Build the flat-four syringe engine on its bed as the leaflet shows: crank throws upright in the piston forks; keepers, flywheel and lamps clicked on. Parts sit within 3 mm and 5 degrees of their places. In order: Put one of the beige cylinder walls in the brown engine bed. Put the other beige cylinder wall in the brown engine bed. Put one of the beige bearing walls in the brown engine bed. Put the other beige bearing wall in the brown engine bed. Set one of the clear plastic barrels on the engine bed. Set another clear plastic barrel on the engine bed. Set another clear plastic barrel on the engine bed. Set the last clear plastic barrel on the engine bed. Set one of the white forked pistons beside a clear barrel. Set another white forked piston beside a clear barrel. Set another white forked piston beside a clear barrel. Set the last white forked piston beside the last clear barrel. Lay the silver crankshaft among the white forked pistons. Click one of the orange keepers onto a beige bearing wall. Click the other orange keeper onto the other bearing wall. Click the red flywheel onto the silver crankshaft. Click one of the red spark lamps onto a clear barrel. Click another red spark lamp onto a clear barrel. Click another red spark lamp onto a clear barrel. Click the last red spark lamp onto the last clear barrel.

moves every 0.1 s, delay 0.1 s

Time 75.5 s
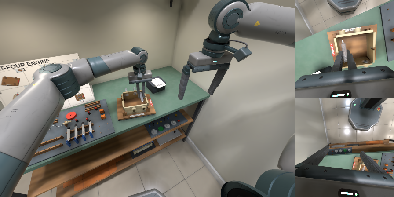C544 R551581336500600500402500479128e632527316 L491626382500600499402500479016e427555326 E487543

L501515490
L503507484501500500500
L502501482
L502499484
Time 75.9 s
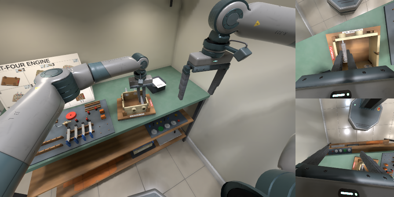C544 R551581336500600500402500479128e632527316 L492631379500600500402500478016e425559325 E487543

L502499486
L503499487
L503499483499500500500e498497500
L503499480e496499499
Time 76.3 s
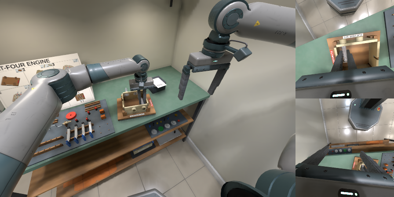C544 R551581336500600500402500479128e632527316 L492631375500600500402500478016e423559325 E487543

L502499485e499500500
Le500500500
L500499497
hold
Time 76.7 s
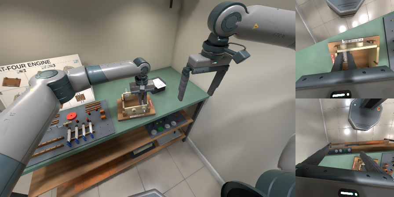C544 R551582336500600500402500479128e632527316 L493632370500600500402500478016e421559325 E487543

hold
hold
hold
hold
L500499499500500500510
